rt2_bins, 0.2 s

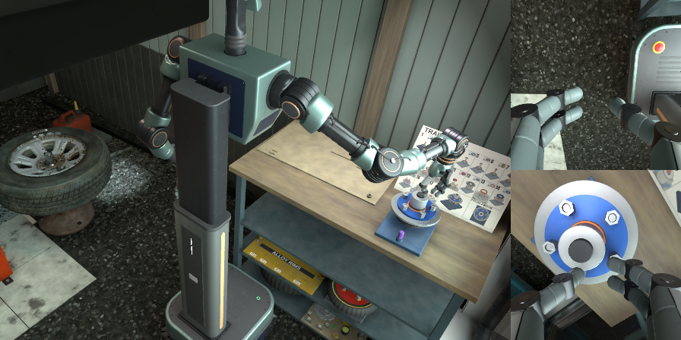R 449 -627 1045, 0 1 -100, 80 -60 -1, 25, tips 0 -21 146, 12 20 147, -12 20 146. L 105 329 660, -2 12 -99, -8 -99 -12, 30, tips 0 24 145, 12 -23 147, -12 -23 147. Base. Camera -906 -781 2028, 64 45 -62, 61 -79 6

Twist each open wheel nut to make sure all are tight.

0 133 122 127 127 128 178 205 128 128 128 128 128 128 128 128 128 128 128 128 128 128 128 195 128 128 128 128 128 128 128 128 128 128 128 128
